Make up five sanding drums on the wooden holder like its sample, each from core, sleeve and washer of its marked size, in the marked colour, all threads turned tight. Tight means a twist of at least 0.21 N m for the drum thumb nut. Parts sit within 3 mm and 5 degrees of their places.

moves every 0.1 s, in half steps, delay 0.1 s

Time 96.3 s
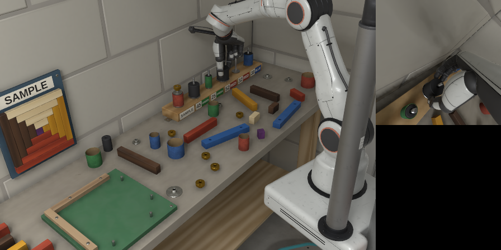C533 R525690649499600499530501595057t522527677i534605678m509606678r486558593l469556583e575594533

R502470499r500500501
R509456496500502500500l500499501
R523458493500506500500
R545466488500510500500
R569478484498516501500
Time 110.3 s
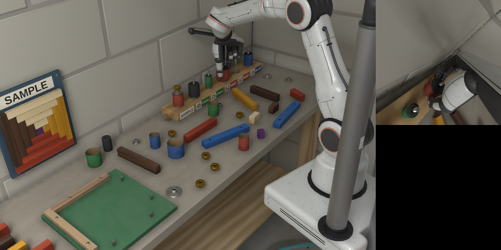C533 R525690649499600501530499595060t521526677i534607678m509608678r486557593l469557581e575594533

R502470499
R499450498l501499501
R497434493500498500500l501499501
R487422484500496500500
R472420469500494500500
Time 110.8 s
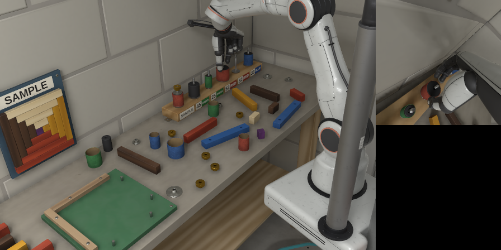C533 R525681648499600501530499595060t521526677i534607678m509608678r486557594l470556584e576593530

R455434449501494502500l500500501
R439452432501494502500
R427474420498492501500
R423492415499490503500
R422506413499490503500
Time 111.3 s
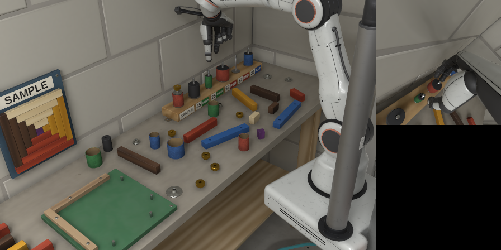C533 R511665633498600502524498597060t521526677i534607678m509608678r486557594l469556585e577589521

R424512412499490503500
R422514413497488503500
R425514414497488503500
R425516414498488505500
R422516413498488505500
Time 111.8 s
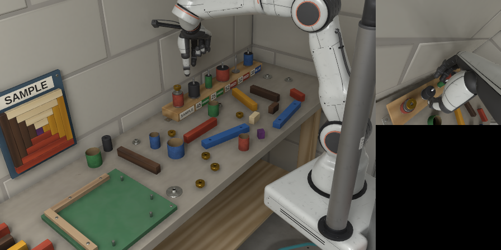C533 R489668610496600502514499599060t521526677i534607678m509608678r486557594l469556585e574588514

R423514415498488505500
R423514415497486503500
R425512414497486503500
R422514413498486505500
R423514415498488505500
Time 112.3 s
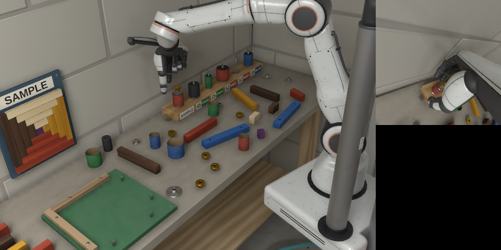C533 R467672586493600501503499600060t521526677i534607678m509608678r486557594l469556585e568589510

R426514416498488505500
R426514416500488504500
R427514418500488504500
R422514413498488505500
R422514413497490503500
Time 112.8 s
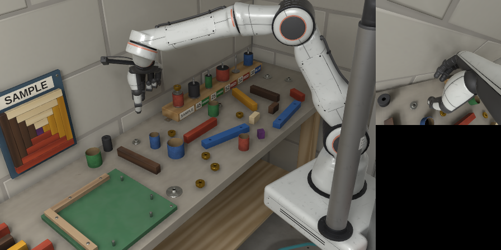C533 R445677562490600500491499600060t521526677i534607678m509608678r486557594l469556585e558593506

R424514417497490503500
R421514416498490505500
R427516420498490505500
R434518426497492503500
R442520435499494503500
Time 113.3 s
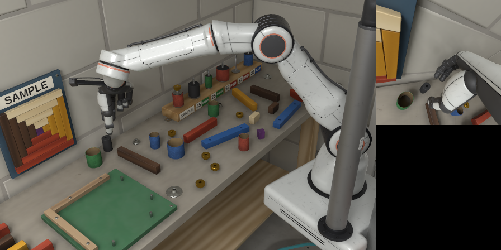C533 R423681539488599498482500598060t521526677i534607678m509608678r486557594l469556585e544602500

R454522448500496504500
R467522464
R480520478499498503500
R491516489
R498506496
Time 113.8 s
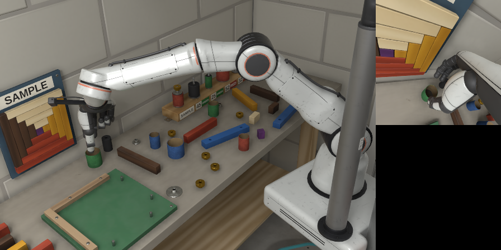C533 R411688526487599498479500598060t521526677i534607678m509608678r486557594l469556585e534611496

hold
hold
hold
hold
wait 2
R508506503
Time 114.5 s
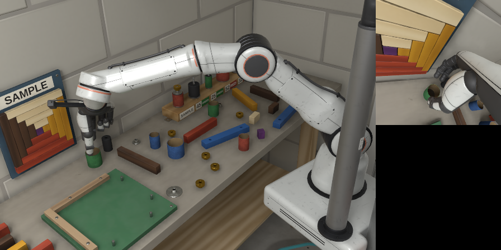C533 R410689525487599497479500598060t521526677i534607678m509608678r486557594l469556585e534611496

R510518504
R510532502
R504540500
R504534498
R502524499
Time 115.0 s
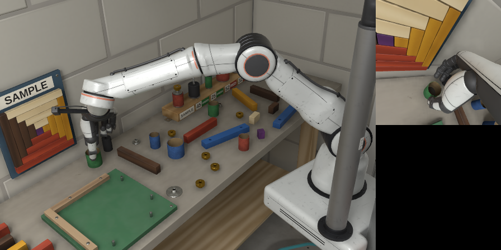C533 R412696526487599497479500598060t521526677i534607678m509608678r486557594l469556585e534611496

R504510498
hold
hold
hold
Rt500503500i500496500m500497500
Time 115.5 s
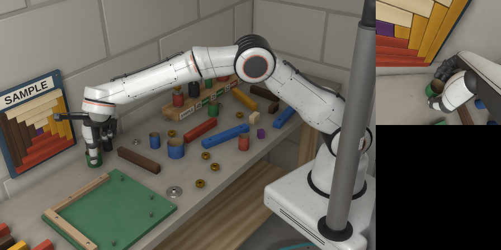C533 R412699526487599497479500598060t521526677i534607678m509608678r486557594l469556585e533612496

Rt500505500i500494500m500495500
Rt500505500i500494500m500495500
Rt500505500i500494500m500495500
Rt500504500i500494500m500495500
Rt500504500i500494500m500495500
Rt499500500i500497500m500495500
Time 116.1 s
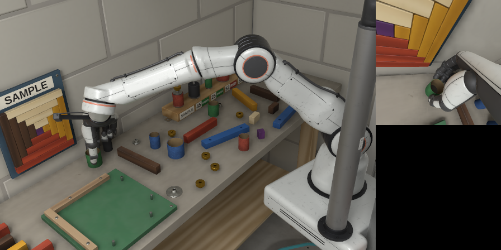C533 R412699526487599497479500598046t522532677i534598678m509600678r486557594l469556585e533612496

Ri499499500m500495500
Rm500499500
Rt501510498i499494499m500498499r500500498l501500499
Rt502517497i499491498m499495498r500500496l501500496
Rt502522495i499489497m499492497r500500496
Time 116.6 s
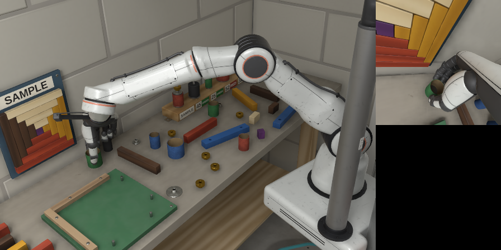C533 R412699526487599497479500598043t521532677i533596679m509596678r486557594l470556585e533612496

Ri499489497r500500496l501501496
Rt502520495i499488497m500491497r500500496l501501496
Rt502520495i498487497r500500496
Rr500501496l500501497
Rr500501496l500501497
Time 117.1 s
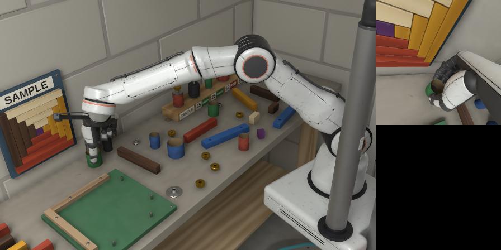C533 R412699526487599497479500598039t521535676i534595678m509595678r486557587l470557578e533612496

hold
R503490501r499501496l500501497
R503480501
R503472501
R503468501r500502498l500501498
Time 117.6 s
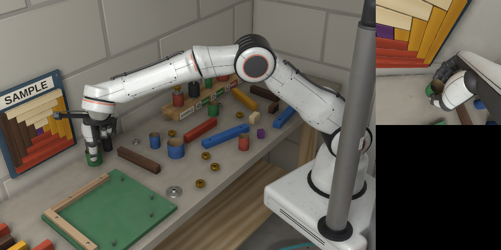C533 R412697526487599497479500598039t521535676i534595678m509595678r486558581l469559574e534612496

R508462503500502500500
R513454510500504500500
R525444524500506500500
R540442539500510500500
R558446556500514500500
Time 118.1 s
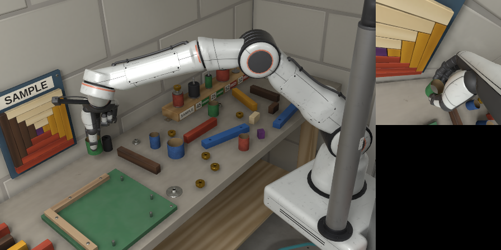C533 R414686529486599498482500598039t521535676i534595678m509595678r486560580l469560572e537608497

R569454566500516500500
R577462574499518498500
R578472578499520498500
R580480582499522498500
R578482578501522497500
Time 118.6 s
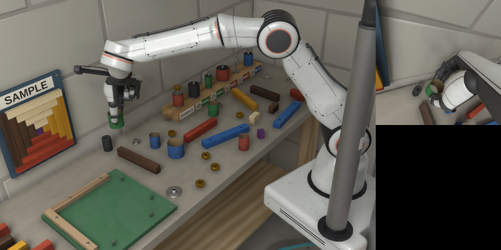C533 R432675547485599499497500600039t521535676i534595678m509595678r486560580l469560572e550598502

R578482578501522497500
R580484577501524497500
R580484577501524497500
R578484578502524499500
R578484578502524499500
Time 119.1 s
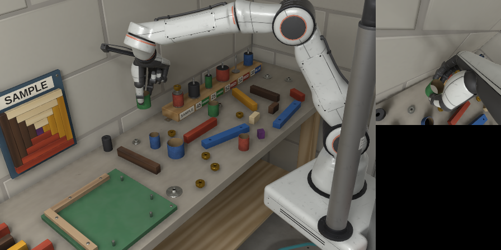C533 R456670571486599502521501598039t521535676i534595678m509595678r486560580l469560572e562592508

R578484578501522497500
R579484580501522497500
R580482582501522497500
R582484581501522497500
R581486579501520497500
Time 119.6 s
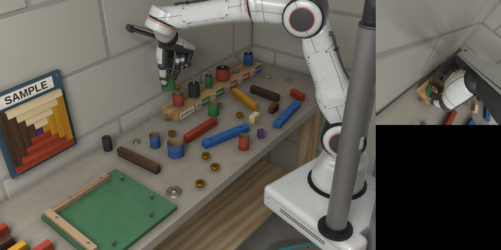C533 R475666591487599505538501592039t521535676i534595678m509595678r486560580l469560572e568590511

R577488576502516499500
R571492570502514499500
R560498560502510499500
R549506549501508497500
R535512533501506497500
